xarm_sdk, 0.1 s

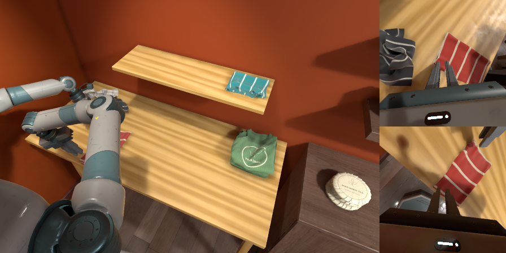R 507 185 70, 21 -24 -95, 41 -86 31, 16. L 708 163 69, -6 -47 -88, -82 -47 31, 16. Base. Camera -31 -462 983, 66 13 -74, 21 -98 2
right.set_servo_cartesian([507.0, 184.7, 69.9, 161.8, -4.7, 27.0])
right.set_gripper_position(107)
left.set_servo_cartesian([708.3, 163.0, 68.7, 160.5, -21.1, -53.0])
left.set_gripper_position(107)
base.move(0.0, 0.0, 0.0)

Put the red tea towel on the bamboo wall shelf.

right.set_servo_cartesian([507.0, 185.1, 71.0, 161.8, -4.7, 27.0])
left.set_servo_cartesian([708.0, 163.3, 69.1, 160.9, -20.9, -53.2])
base.move(0.0, -0.1, 0.0)
